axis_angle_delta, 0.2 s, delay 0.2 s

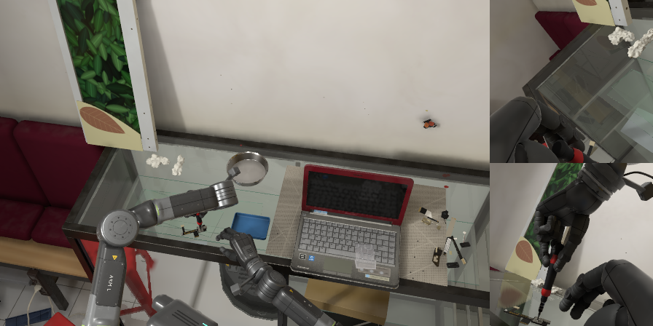R 500 55 51, 39 72 -57, 62 26 74, 20, tips 15 29 125, 24 64 126, 6 64 125, -10 40 66, -21 39 60. L 561 144 111, 7 7 -99, -25 -96 -9, 9, tips 14 -34 125, 23 -59 126, 5 -57 125, -10 -43 56, -22 -42 51. Camera -336 -265 1422, 64 18 -75, 21 -98 -5

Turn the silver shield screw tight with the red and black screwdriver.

right position: 0.0 0.0 0.0; gripper: 2.0; thumb: 0.0 0.0 0.0; index: 0.0 0.0 0.0; middle: 0.1 0.0 0.0; ring: 0.0 0.0 0.1; little: 0.1 0.0 0.0
left position: -0.1 0.1 -0.3; rotation: 0.00 0.01 -1.00 18.5; gripper: 0.0; thumb: 0.4 -2.1 -0.8; index: -0.2 1.6 -0.6; middle: 0.0 0.5 -0.2; little: 0.0 0.0 0.0
